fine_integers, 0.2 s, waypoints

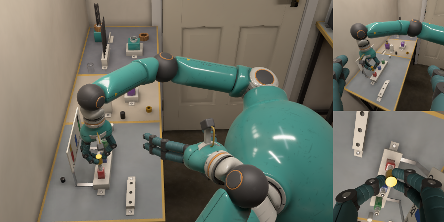R 534 100 121, 3 -1 -100, 82 57 2, 9, tips 0 -12 145, 12 14 146, -12 14 146. L 271 204 374, 64 -69 -33, -76 -62 -17, 126, tips 0 75 145, 12 -74 147, -12 -74 147. Base. Camera 164 754 937, 18 -73 -66, -97 -24 0
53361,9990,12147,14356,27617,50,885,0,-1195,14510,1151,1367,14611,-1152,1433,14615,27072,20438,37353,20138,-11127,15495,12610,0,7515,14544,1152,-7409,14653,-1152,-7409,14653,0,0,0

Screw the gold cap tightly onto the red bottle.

53425,9993,11796,14364,27610,46,0,0,44,13917,1151,390,14219,-1152,423,14212,27083,20427,37348,20137,-11127,15494,12610,0,7516,14543,1152,-7410,14652,-1152,-7410,14652,3,1,0
